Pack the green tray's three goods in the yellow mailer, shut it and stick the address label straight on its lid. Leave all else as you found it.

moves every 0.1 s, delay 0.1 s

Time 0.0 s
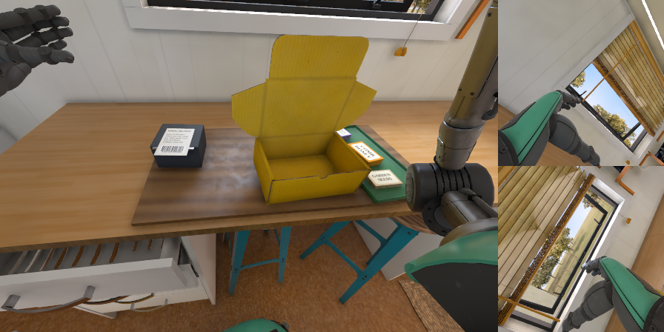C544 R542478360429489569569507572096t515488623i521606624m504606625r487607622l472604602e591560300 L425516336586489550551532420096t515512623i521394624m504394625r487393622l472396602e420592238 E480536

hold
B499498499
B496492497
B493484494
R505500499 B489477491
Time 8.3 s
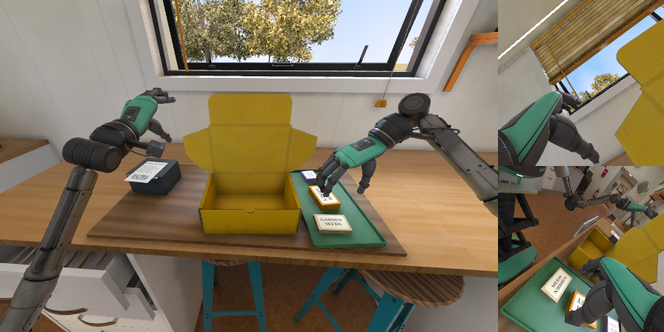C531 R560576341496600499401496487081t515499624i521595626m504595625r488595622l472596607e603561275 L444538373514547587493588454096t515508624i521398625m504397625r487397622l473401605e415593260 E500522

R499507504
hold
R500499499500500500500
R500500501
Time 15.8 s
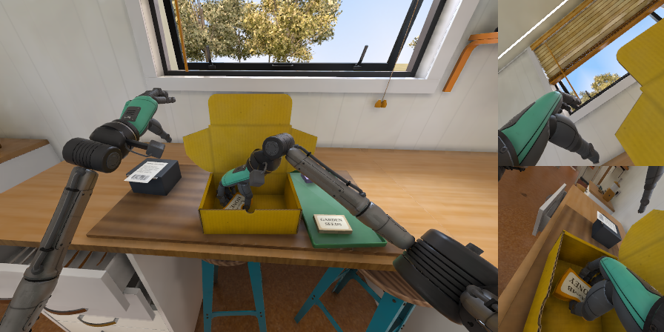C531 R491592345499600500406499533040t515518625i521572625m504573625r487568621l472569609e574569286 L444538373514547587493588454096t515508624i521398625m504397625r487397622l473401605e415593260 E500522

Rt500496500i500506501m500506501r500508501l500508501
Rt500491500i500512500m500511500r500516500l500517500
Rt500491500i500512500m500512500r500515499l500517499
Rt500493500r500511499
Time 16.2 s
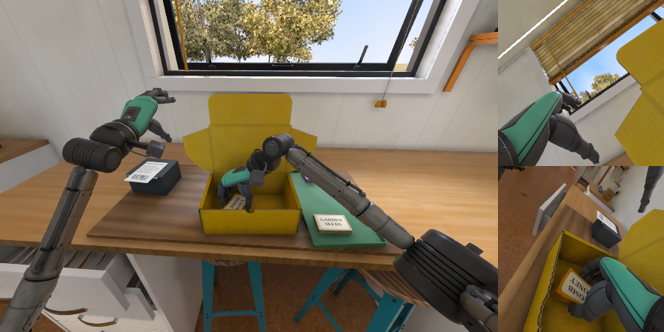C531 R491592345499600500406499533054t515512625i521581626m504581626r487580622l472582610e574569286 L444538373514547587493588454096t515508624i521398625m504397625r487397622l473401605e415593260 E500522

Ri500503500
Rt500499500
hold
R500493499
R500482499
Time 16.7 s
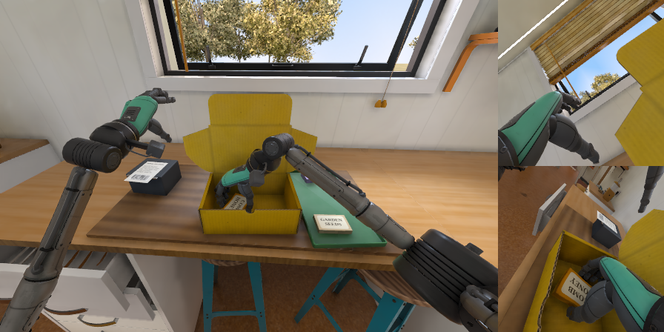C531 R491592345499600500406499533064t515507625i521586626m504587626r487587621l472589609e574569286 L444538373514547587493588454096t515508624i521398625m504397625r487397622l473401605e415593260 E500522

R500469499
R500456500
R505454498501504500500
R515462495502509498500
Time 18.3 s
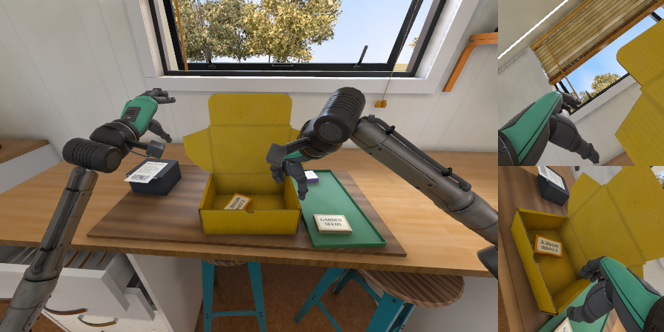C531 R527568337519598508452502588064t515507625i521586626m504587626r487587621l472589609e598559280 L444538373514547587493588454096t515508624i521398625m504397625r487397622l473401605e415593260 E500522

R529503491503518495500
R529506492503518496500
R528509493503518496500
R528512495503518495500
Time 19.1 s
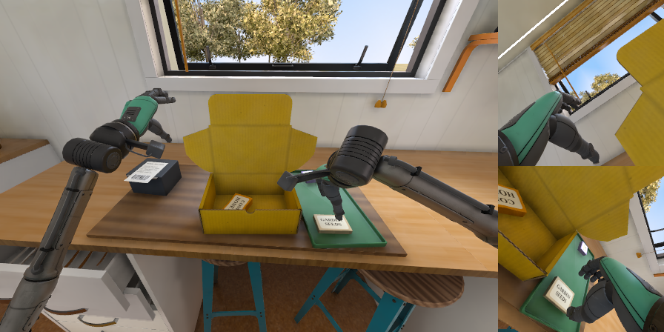C531 R551579332533594504499496600064t515507625i521586626m504587626r487587621l472589609e608561270 L444538373514547587493588454096t515508624i521398625m504397625r487397622l473401605e415593260 E500522

R501503500
R499499500500500500500
hold
R501506500t500498500i500503500m500502500r500502500l500503500
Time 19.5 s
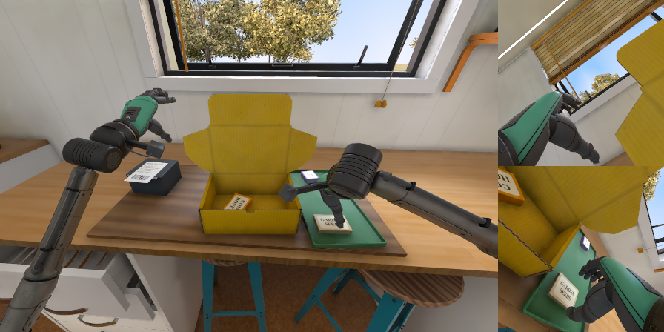C531 R553583332535594504501496600064t515507625i521586626m504587626r487587621l472589609e609562269 L444538373514547587493588454096t515508624i521398625m504397625r487397622l473401605e415593260 E500522

R503517500
R503522500
R502519500
R501513500
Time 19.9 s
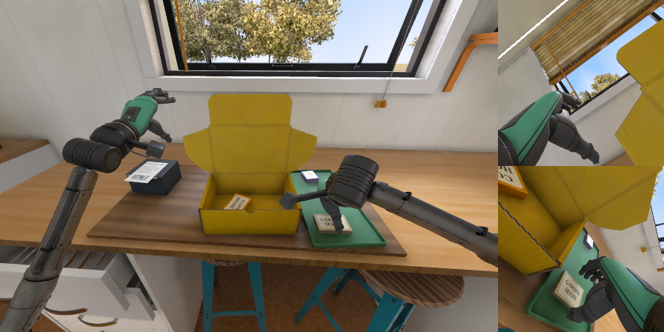C531 R553588332535594504501496600068t515506625i521589626m504588626r487589621l472591608e610564266 L444538373514547587493588454096t515508624i521398625m504397625r487397622l473401605e415593260 E500522

R500509500
R500505500
hold
hold
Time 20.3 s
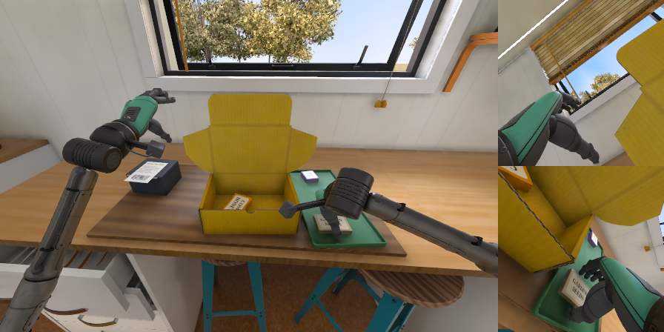C531 R554593332535594504501496600068t515505625i521589626m504589626r487589621l472591608e610565265 L444538373514547587493588454096t515508624i521398625m504397625r487397622l473401605e415593260 E500522

hold
Rt500504500i500497500m500494500r500494500l500493501
Rt500510500i500491500m500489500r500489500l500487501
Rt500511500i500490500m500488500r500488500
Rt500509500i500490500m500495500r500495500l500497500
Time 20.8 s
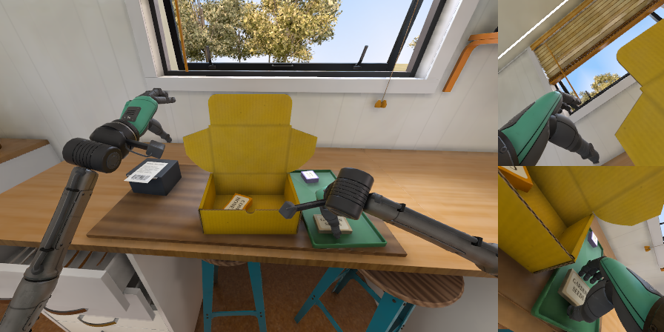C531 R554593332535594504501496600056t515511625i521583626m504581626r487581621l472581610e610565265 L444538373514547587493588454096t515508624i521398625m504397625r487397622l473401605e415593260 E500522

Rt500498500i500495500r500497500l500498500
Rt500500499i500499499m500498499r500496500l500496500
Rt500506499i500498499m500497499
Rt501512499i500497499m500496499
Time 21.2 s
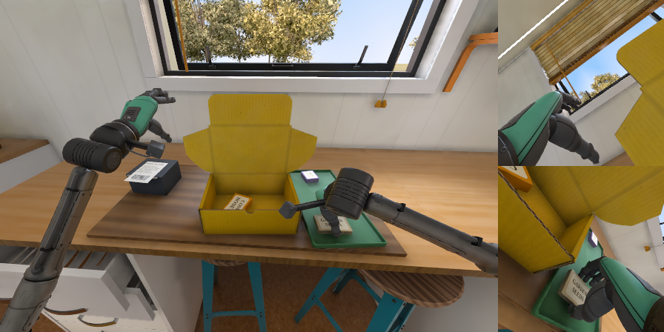C531 R554593332535594504501496600052t515511624i521578625m504578625r487575622l472577610e610565265 L444538373514547587493588454096t515508624i521398625m504397625r487397622l473401605e415593260 E500522

R500497499t501510499
R500491499t500511499i500494500m500495499r500497500l500498500e501494502
R499480500500499500500t500510499e500490505
R498467500500498500500m500494499
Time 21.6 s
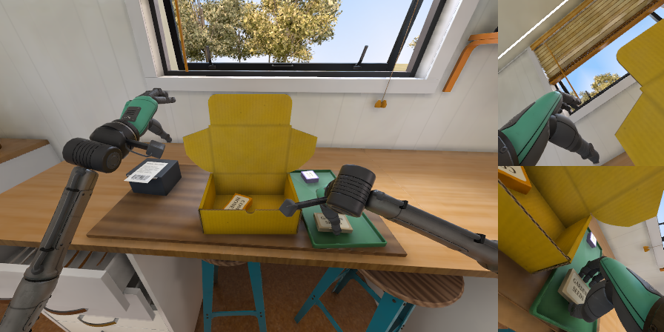C531 R554590332535594504501496600049t515514624i521578625m504578625r487572621l472574610e610564266 L444538373514547587493588454096t515508624i521398625m504397625r487397622l473401605e415593260 E500522

R495463501500493500500
R492468503500487500500
R489474504500483500500
R487479505500481500500
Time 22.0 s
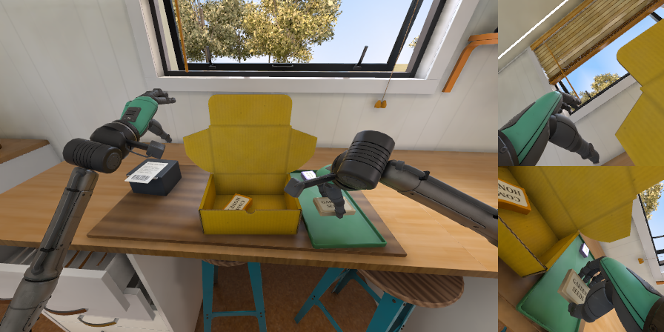C531 R551576333534594509487495599049t515514624i521578626m504577625r487571621l472574610e610560268 L444538373514547587493588454096t515508624i521398625m504397625r487397622l473401605e415593260 E500522

R485483505500481500500
R483485506500481500500
R481487506499481500500
R480489506500481501500
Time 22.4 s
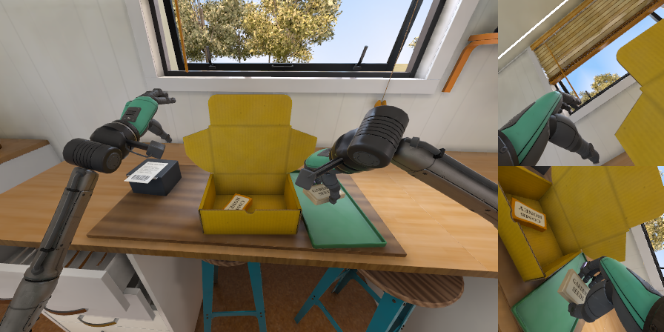C531 R544569336530594518459496591049t515514624i521578626m504577625r487571621l472574610e609557270 L444538373514547587493588454096t515508624i521398625m504397625r487397622l473401605e415593260 E500522

R479491505500481501500
R479494505500481500500
R478495505500482500500
R478496506500482500500
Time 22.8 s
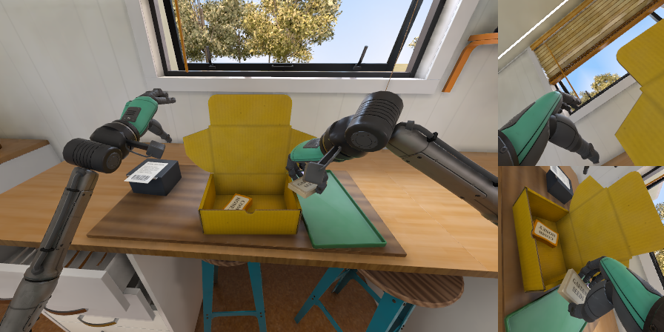C531 R534566339524594525435496576049t515514624i521578626m504577625r487571621l472574610e606557273 L444538373514547587493588454096t515508624i521398625m504397625r487397622l473401605e415593260 E500522

R477497506500481501500e493499508
R477498505500481501500
R478499505500481500500
R478498506500481500500
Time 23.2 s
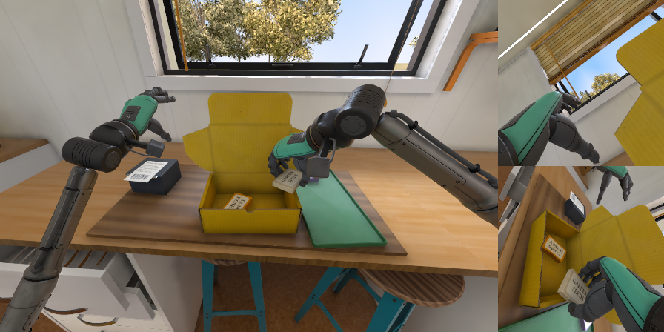C531 R524564341516594531417496555049t515514624i521578626m504577625r487571621l472574610e602556276 L444538373514547587493588454096t515508624i521398625m504397625r487397622l473401605e415593260 E500522

R479503505500483501500
R482511504500486501500
R488512503500490500500
R495506501
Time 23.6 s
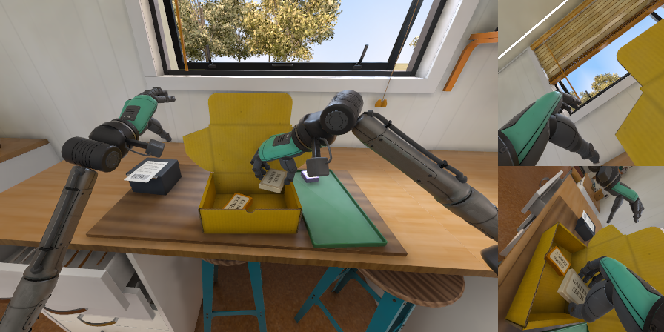C531 R515567343508594533406496534049t515514624i521578626m504577625r487571621l472574610e597558280 L444537373514547587493588454096t515508624i521398625m504397625r487397622l473401605e415593260 E500522

hold
R500500499
hold
R500510500
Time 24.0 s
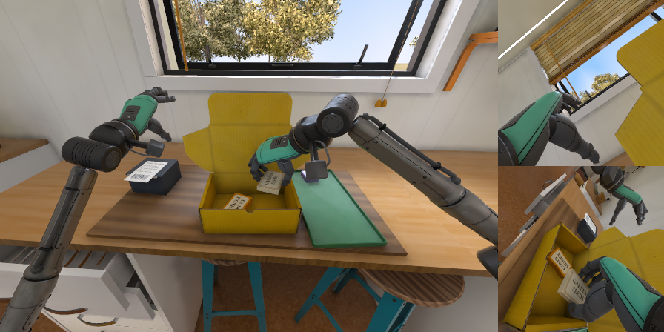C531 R514568344508594534405496532049t515514624i521578626m504577625r487571621l472574610e597559280 L444537373514547587493588454096t515508624i521398625m504397625r487397622l473401605e415593260 E500522

R501528501
R502540501
R501544500
R500538500
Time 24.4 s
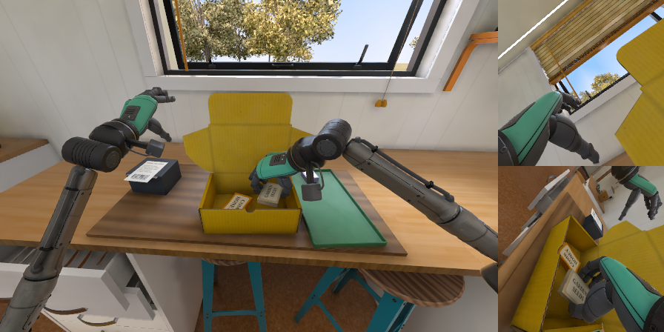C531 R515581344508594534406496533049t515514624i521578626m504577625r487571621l472574610e598563277 L444538373514547587493588454096t515508624i521398625m504397625r487397622l473401605e415593260 E500522

R500527500
R500516500
R500510500
R500506500
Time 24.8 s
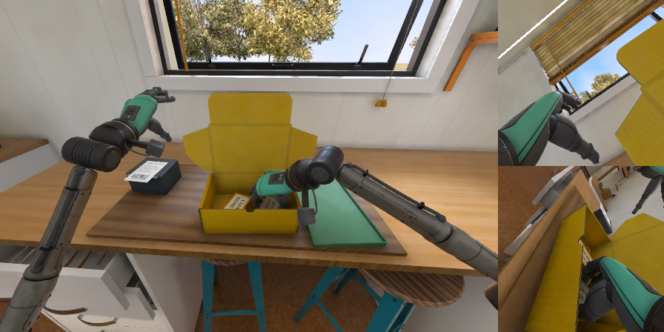C531 R515592344508594534405496532049t515514624i521578626m504577625r487571621l472574610e599568274 L444537373514547587493588454096t515508624i521398625m504397625r487397622l473401605e415593260 E500522

hold
hold
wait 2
Rt499508499i499496499m501496499
Rt500503500i500499500m500499500
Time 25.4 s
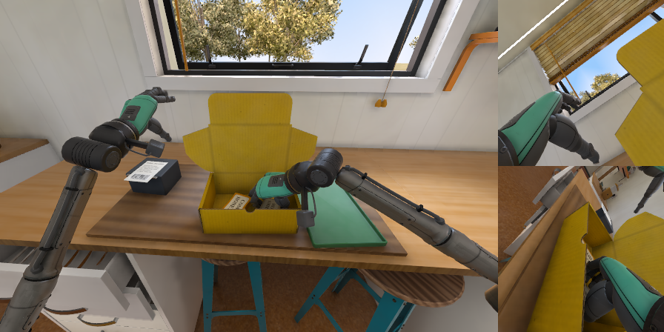C531 R515593344508594534405496532049t515514624i521578626m504577625r487571621l472574610e599569274 L444537373514547587493588454096t515508624i521398625m504397625r487397622l473401605e415593260 E500522

Rt500499500i500501500m500501500r500501500l500501500
Rt500499500i500502500m500501500r500502500l500502500
Rt500498500i500502500m500502500r500503500l500503500
Rt500498500i500502500m500502500r500503500l500503500
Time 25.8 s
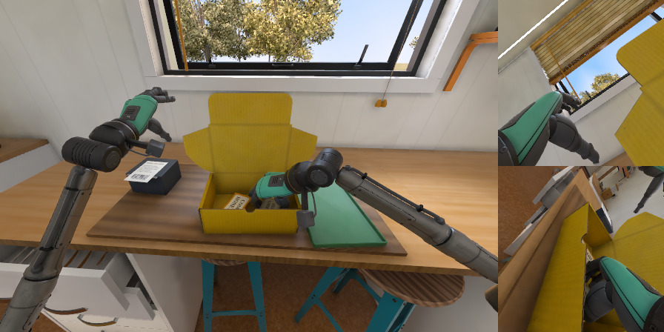C531 R515593344508594534405496532052t515512624i521579626m504579626r487572621l472574610e599569274 L444538373514547587493588454096t515508624i521398625m504397625r487397622l473401605e415593260 E500522

Rt500495500i500506500m500506500r500507500l500507500
Ri500506500m500506500r500513500l500512500
Rt500497500
hold
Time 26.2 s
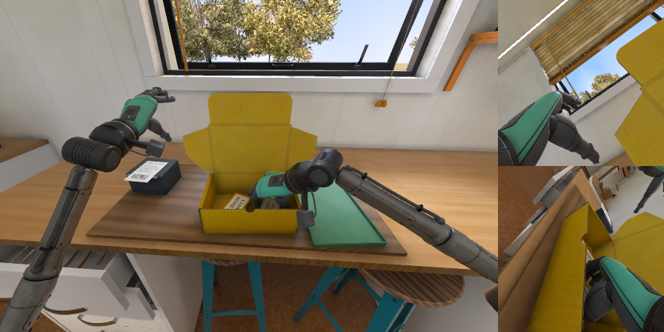C531 R515593344508594534405496532061t515508624i521585626m504584626r487580622l472583610e599569274 L444538373514547587493588454096t515508624i521398625m504397625r487397622l473401605e415593260 E500522

R500498500
R500488499t500501500l500501500
R500476499l501500500
R500464499e499484508
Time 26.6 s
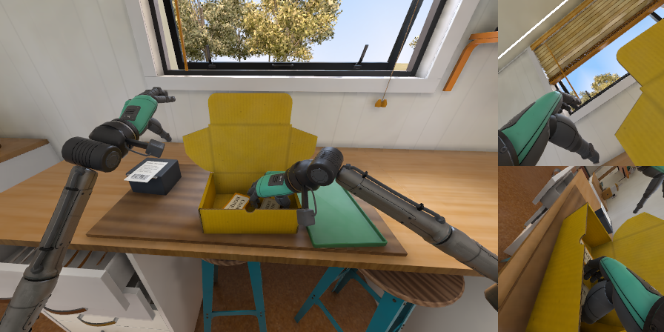C531 R515591344508594534405496532064t515507624i521586626m504586626r487587622l472589609e599568274 L444538373514547587493588454096t515508624i521398625m504397625r487397622l473401605e415593260 E500522

R502455500e498480510
R510454500500498500500e502480507
R521461500500496500500
R536474502501494500500
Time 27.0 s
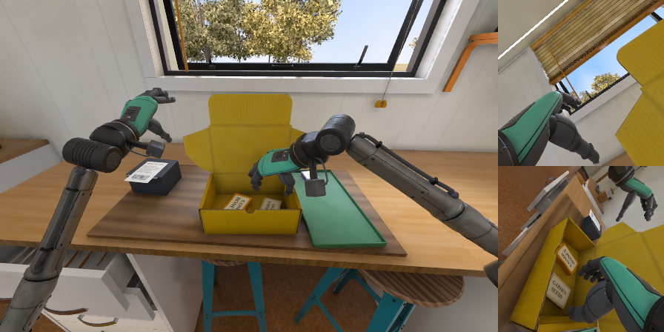C531 R517574344507594534405496531063t515508624i521586626m504586626r487587622l473588609e599561278 L444538373514547587493588454096t515508624i521398625m504397625r487397622l473401605e415593260 E500522

R547487503501492501500
R552494503501492501500
R552495503501492500500
R551495504501491500500
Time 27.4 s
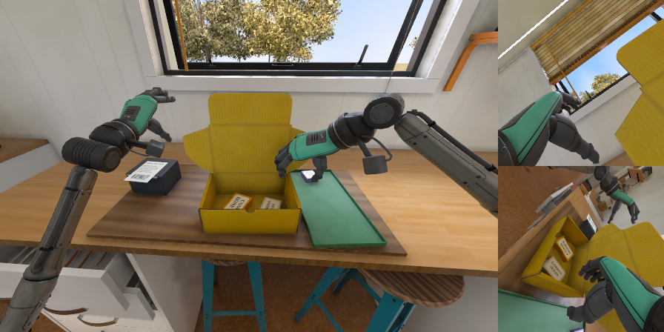C531 R535566345503593536402495521063t515508624i521586626m504586626r487587622l473588609e608558271 L444538373514547587493588454096t515508624i521398625m504397625r487397622l473401605e415593260 E500522

R550495506501491500500
R548499514501491500500
R543502524502491500500
R535506535502491500500
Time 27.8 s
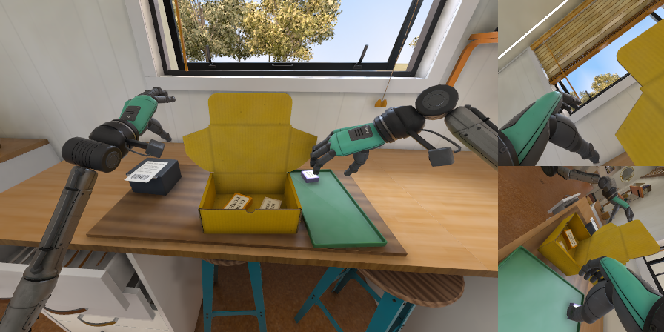C531 R557564349498592538401494508063t515508624i521586626m504586626r487587622l473588609e613557265 L444538373514547587493588454096t515508624i521398625m504397625r487397622l473401605e415593260 E500522

R526509542502491500500
R510512546502491499500
R494512546502491499500
R477511541502491499500
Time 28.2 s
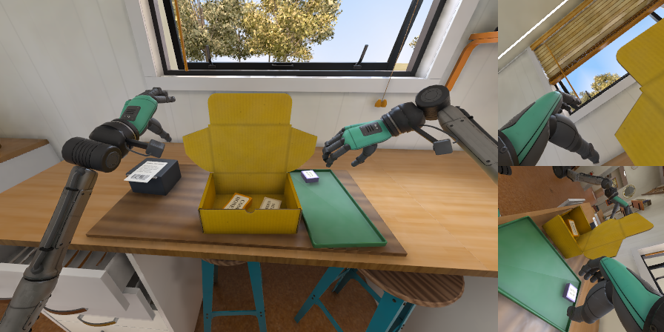C531 R568569366492591540400493495063t515508624i521586626m504586626r487587622l473588609e604555276 L444538373513547587493588454096t515508624i521398625m504397625r487397622l473401605e415593260 E500522

R467513534503492499500
R471522525502495499500
R482529517501497499500
R492521509
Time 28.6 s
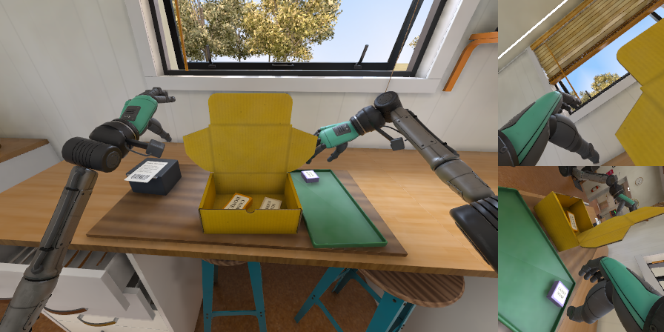C531 R558576380487591540402494483063t515508624i521586626m504586626r487587622l473588609e586549288 L444538373514547587493588454096t515508624i521398625m504397625r487397622l473401605e415593260 E500522

hold
R500500500
hold
R500502501t500497500i500503500m500503500r500503500l500503499
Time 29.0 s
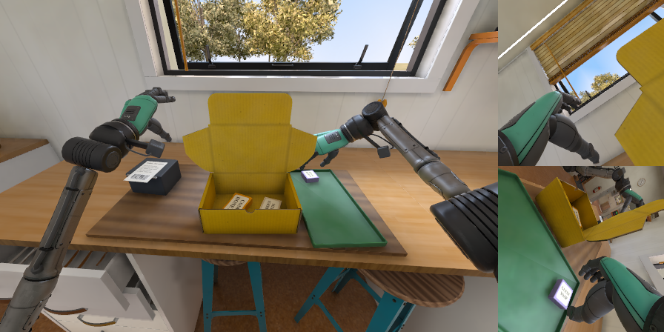C531 R555582383487591540402495482063t515508624i521586626m504586626r487587622l473588609e582548290 L444538373514547587493588454096t515508624i521398625m504397625r487397622l473401605e415593260 E500522

R501511504
R502520505i500502500
R502520504
R501514502
